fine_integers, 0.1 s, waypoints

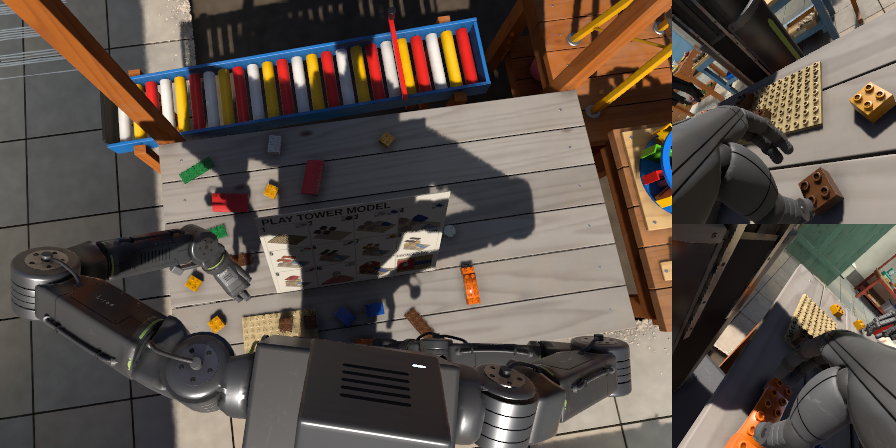R 77 -90 829, -1 1 -100, -18 98 1, 42, tips 13 12 104, 20 67 105, 5 67 105, -9 34 55, -18 33 50. L 204 282 823, 0 1 -100, 70 71 0, 42, tips 13 -12 104, 20 -67 105, 6 -66 105, -8 -34 55, -18 -33 50. Base. Camera 192 45 1933, 17 1 -98, 11 -99 1
7657,-9044,82864,2769,-31226,-127,4231,1268,1184,10438,1986,6663,10535,518,6688,10477,-853,3373,5543,-1765,3302,4994,20408,28212,82274,-11955,-28989,-64,4241,1256,-1154,10448,2014,-6686,10514,562,-6625,10486,-838,-3409,5537,-1811,-3264,5002,0,0,0

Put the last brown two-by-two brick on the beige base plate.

7645,-9086,82864,2769,-31228,-130,4340,1276,1206,10438,1910,6640,10532,514,6689,10475,-835,3388,5386,-1739,3304,5011,20636,28410,82063,-11935,-29016,-159,4322,1261,-1112,10446,2016,-6684,10516,559,-6610,10482,-846,-3406,5494,-1755,-3255,4936,32,48,-5
